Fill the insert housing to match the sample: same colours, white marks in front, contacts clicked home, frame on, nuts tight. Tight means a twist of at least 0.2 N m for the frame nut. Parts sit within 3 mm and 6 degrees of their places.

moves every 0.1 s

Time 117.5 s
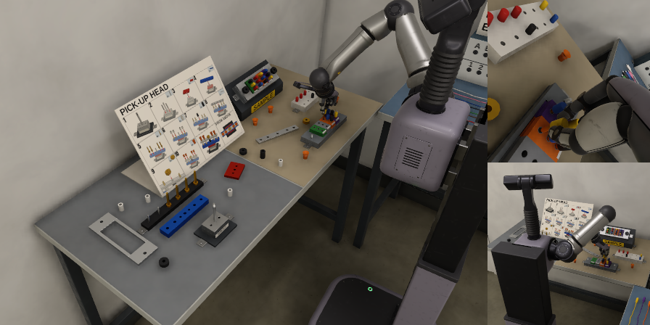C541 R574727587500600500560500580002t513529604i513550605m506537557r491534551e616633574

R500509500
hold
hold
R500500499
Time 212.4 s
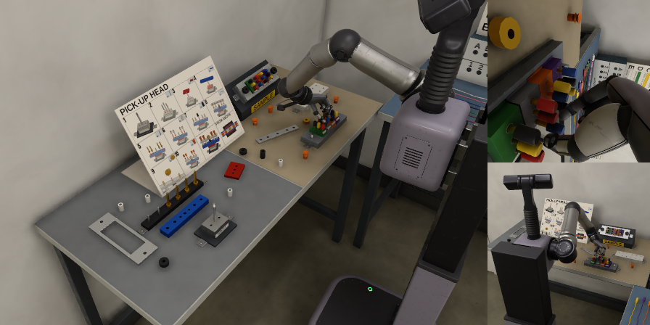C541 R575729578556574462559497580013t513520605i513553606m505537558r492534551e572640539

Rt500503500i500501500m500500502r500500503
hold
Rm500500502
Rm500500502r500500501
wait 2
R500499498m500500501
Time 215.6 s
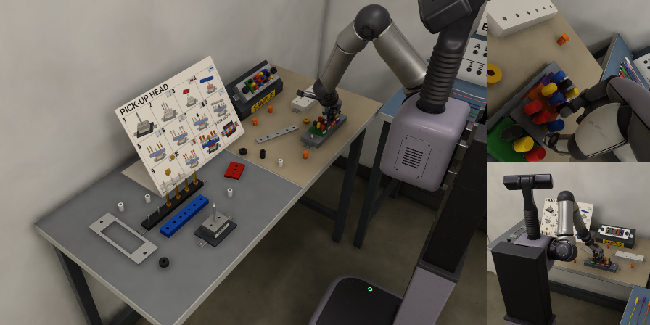C541 R576729577499600501559500580013t513521605i513557606m506537562r492534556e584619527

hold
hold
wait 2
R499499499499500499500t500505500i500494500
Rt500506500
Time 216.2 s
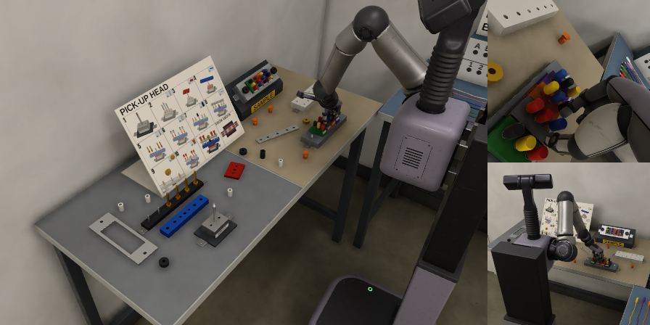C541 R576729576500600501559500580012t513522605i513557606m506537562r492534556e583620527

Ri500493500
Rt500505500i501493500
Rt500505500i501493500
Rt500505500i501495500
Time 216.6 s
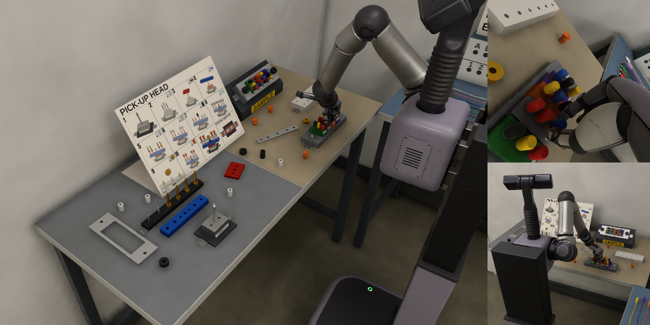C541 R576729576500600500559500580003t513527605i513549606m506537562r492534556e584620528

Rt500504499i501494498
Rt501508497i502491496m500500497r500500498
hold
Rt501511497i501489497r500500497
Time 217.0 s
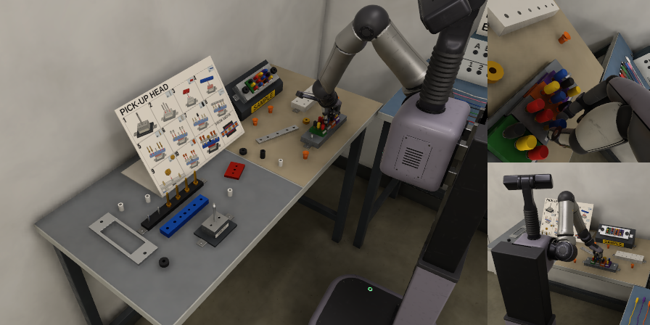C541 R576729576500600500559500580002t513528605i514548606m506537561r492534555e584620528

Rm500500497
Rr500500498
hold
Rm500500497r500500498
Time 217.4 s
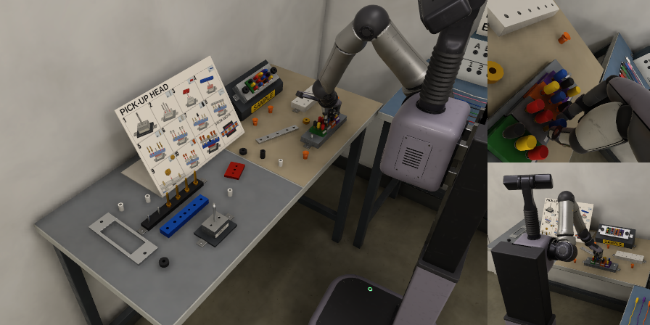C541 R576729576500600500559500580001t513529605i513548607m506537557r492534552e584620528

hold
Rt501514495i503485494r500500498
R500502500t502518493i504481492m500500499r500501498
R500505500m500500499
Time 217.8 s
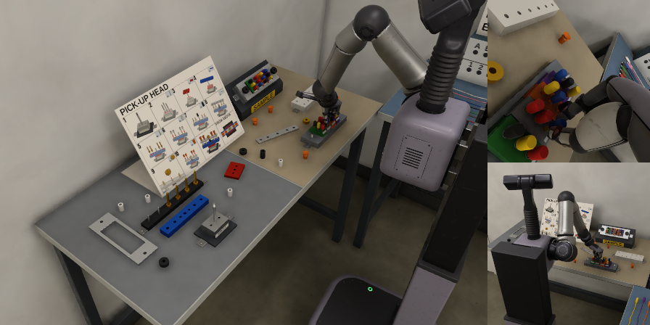C541 R576729576500600500559500580001t513529605i513548606m506537555r492534550e584620528

R500507500m500501498r500501498
R500507499
R500506499
hold
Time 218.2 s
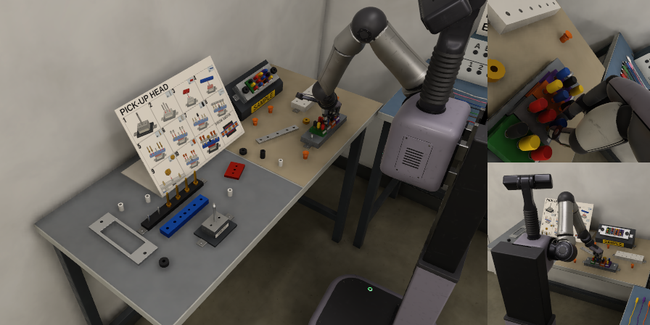C541 R576731577500600500559500580001t513529605i513547606m506538553r492535548e582621528

Rr500501499
R500500499t501509498i502490497
R500499499t501500500i499500500r500500501
Rt500499500i500501500r500499501
Rt500498500i500502500
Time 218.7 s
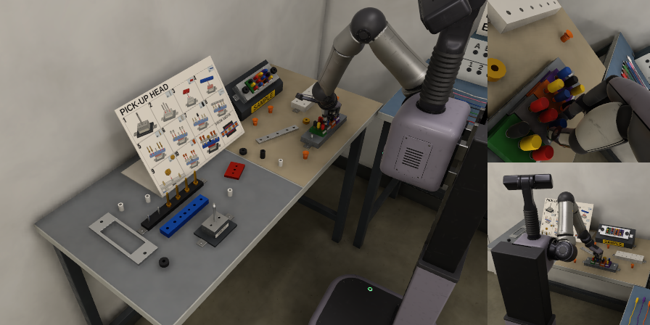C541 R576731577500600500559500580003t513528605i513549607m506538553r492536548e582621528

Rt500497499i500503499
Rt500494500i499508499m500500502r500500502
Rt500495500i499507499m500499506r500499504
Rt500499500i500504500m500499504r500499505
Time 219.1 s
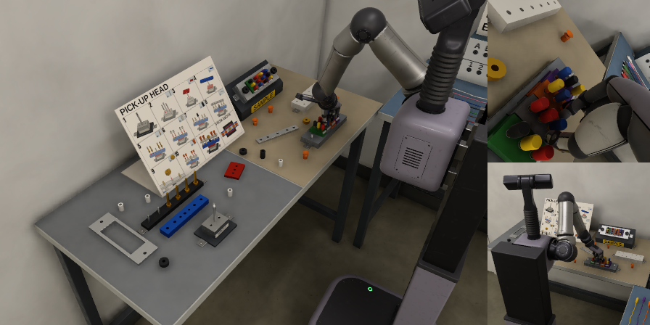C541 R576731577500600500559500580010t513523605i513554606m506538554r492535549e582621528

Rm500499505r500499505
Ri500499500m500499504e505498510
Rm500500504r500500502e510496519
Re515495527
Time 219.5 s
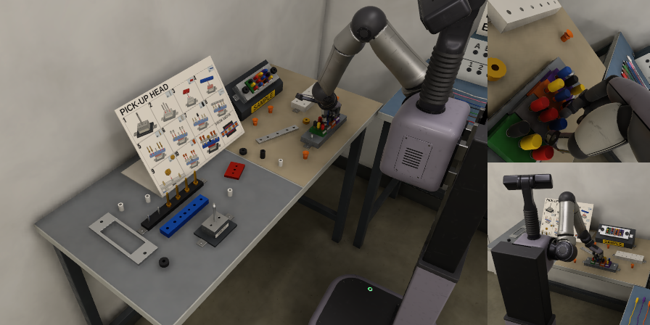C541 R576731576500600500559500580010t513523604i513556606m506536561r492534555e583621531

R500498500m499500502r500500501e517495528
R499489499e519491520
R498480496501500500500e520486508
R494475490504500499500
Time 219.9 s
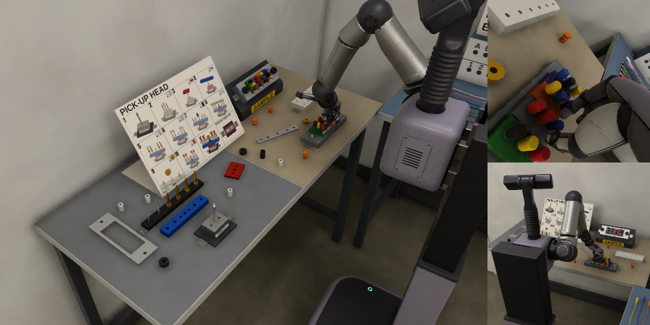C541 R576729576500600500560500580010t513523604i513555605m505536562r492534555e589618537

R491477483507500497500
R487485479510501496500
R486492478510501496500e487503478
R489497484508500497500e490505487
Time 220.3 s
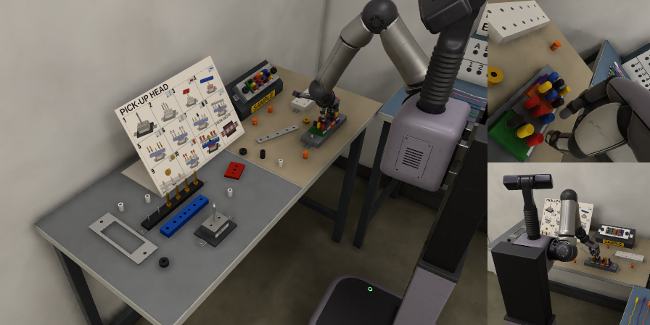C541 R573723572503600507560492580009t513523604i513555605m505536562r492534556e588616530

hold
hold
hold
hold
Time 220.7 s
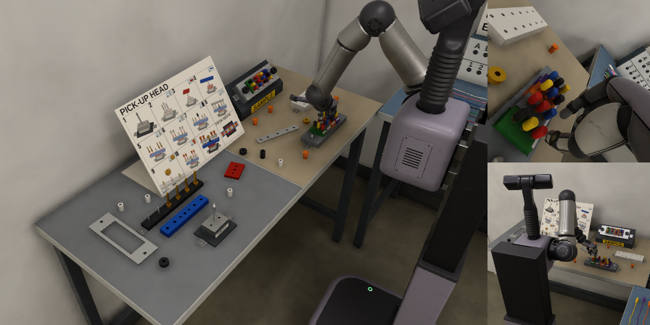C541 R571723569505599513559487579009t513523604i513555605m505536562r492534556e587617529

hold
Rt512505500i500509501m500501503r500500501
Rt532519493i499533497m499509527r500499513
Rt541535481i505552487m498545543r497521540
Rt531546468i506552477m498583525r494564540
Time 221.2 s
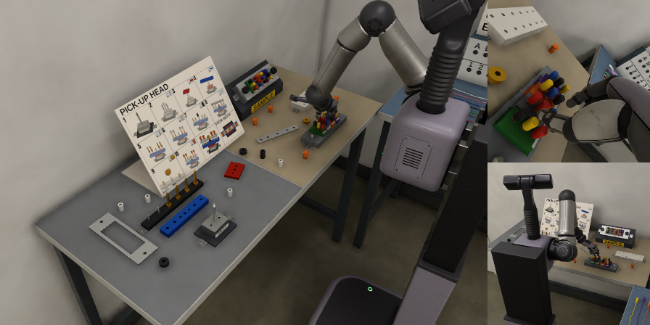C541 R571723569505599513559487579014t543539600i513585604m504545590r492533572e587617529

Rt504549462i509533479m500583496r494583516
Rt495532474i507516487r496570487
Rt491516487i504503498m501510493r500526487
Rt494502499i499492508m500494504r500504496
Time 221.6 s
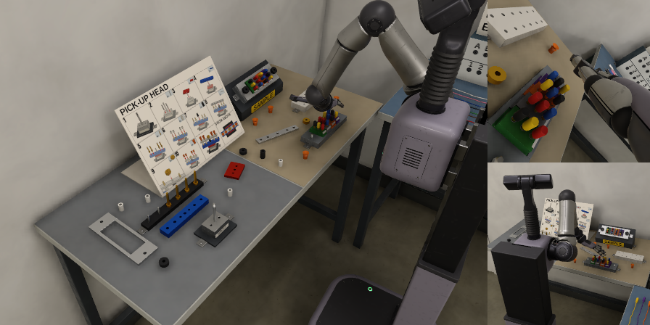C541 R571723569505599513559487579025t552585563i522619583m504625589r485617587e587617529

Rt496490507i492466522m499460517r501480511
Rt491477511i493440522m500427499r503444509
Rt483466508i496434512m501426473r505423481
Rt473461497i499456502m502452460r505440460
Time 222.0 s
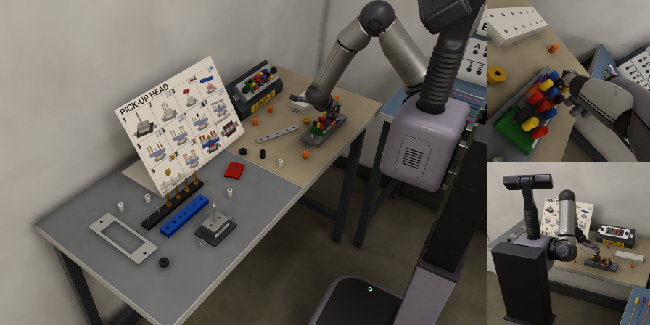C541 R571723569505599513559487579000t540566574i514565609m504553594r489560597e587617529

Rt479473497r503473460
Rt486484495i500493498
Rt494494499i500497499m501499495r500500493
R500500499t498497498m500500496r500500497
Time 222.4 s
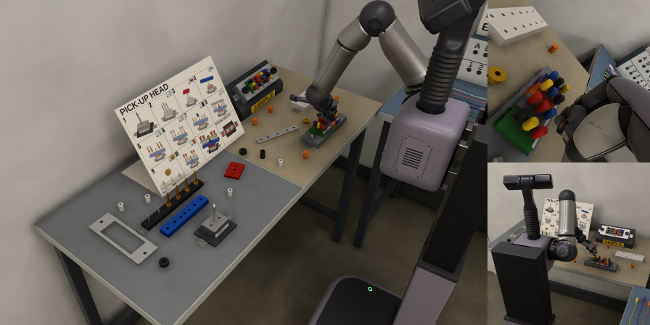C541 R571723569505599513559487579000t519539569i514543605m505537565r492534557e587617529

R500506499500501500500t499498499i500497499
R500511500m500500499
R500512500500501499500i500497499
R500511500
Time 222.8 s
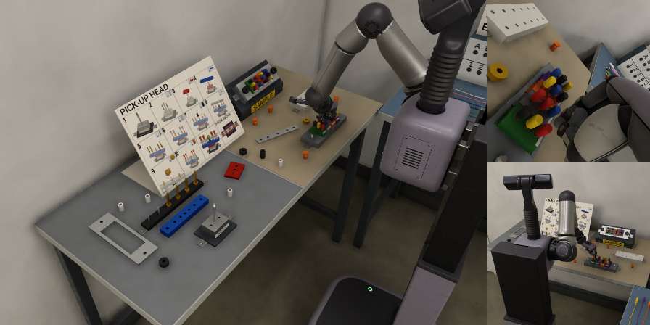C541 R571725569505599513560487579000t518537568i514541605m505537562r492534556e585619529

R500513499
R501516499
R500516499
R500517498i500499500
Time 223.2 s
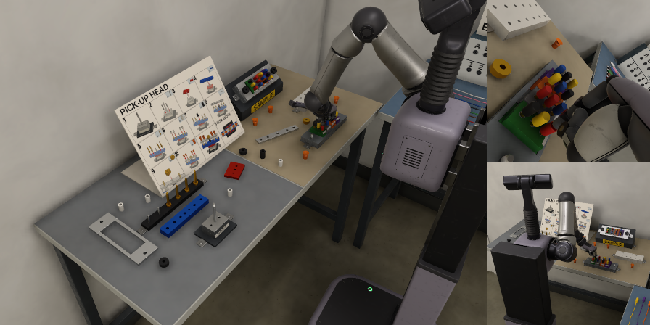C541 R571729569506599513560486579000t518537568i515539604m505537562r492534556e582621529

Ri500499500
R500508499
R500498499i500503501
R498487500e511489503
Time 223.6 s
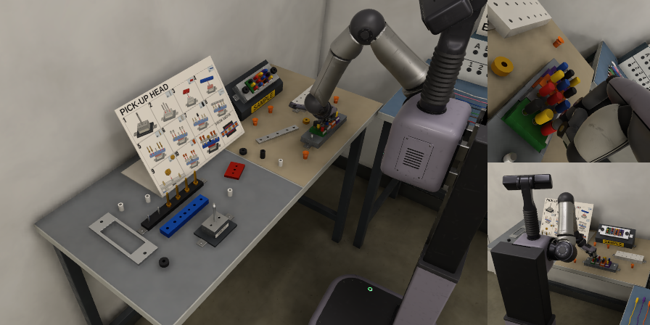C541 R571730569505599513560486579000t518537568i515538604m505537562r492534556e581622529

R492485505e510491506
R487487510e507495509
R489495508e501501507
R494502504e498503504
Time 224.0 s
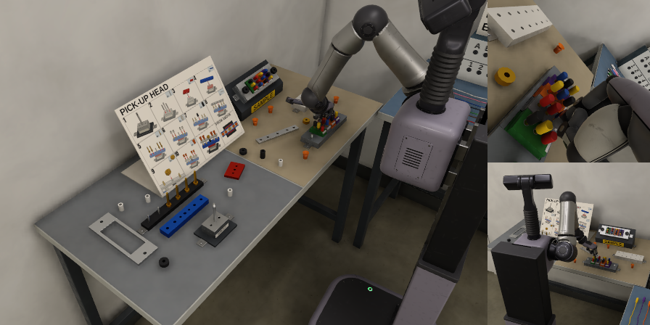C541 R568726572506599513560487579000t518537568i515539604m505537562r492534556e584621531

R499509500e494507502
R500514499
R501516499
R501516498
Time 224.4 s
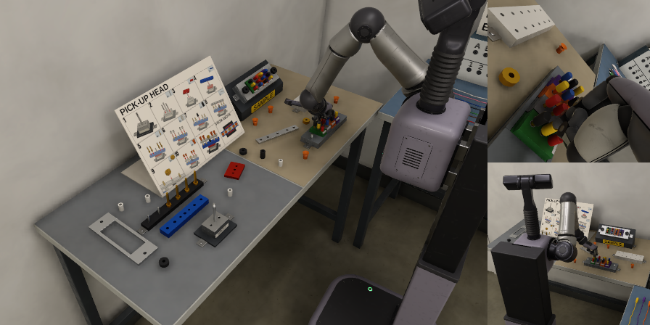C541 R568728572506599513560486579000t518537568i515539604m505537562r492534556e582623531

R500515498
R500508499i499502501
R500497499
R499487500
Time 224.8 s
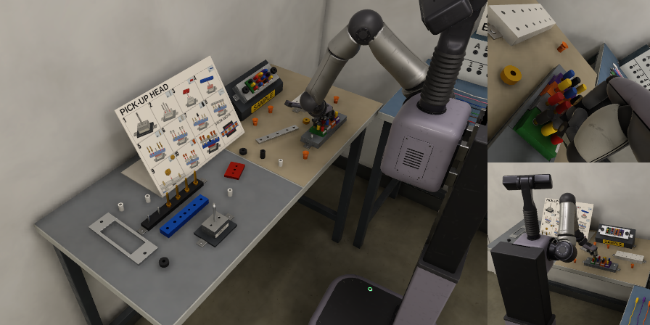C541 R568730572505599513560486579000t518537568i515539604m505537562r492534556e581623531

R493485505i499502501
R487487509e505496508
R489495507i500499500
R494502504
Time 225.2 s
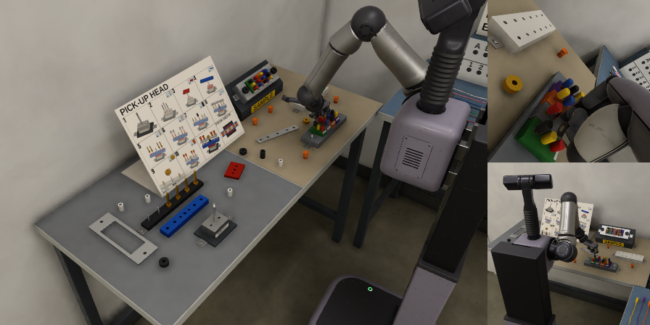C541 R565726574506599512560487579000t518537568i514540605m505537562r492534556e583622533

R498509501
R500515499
R501516498
R501517498
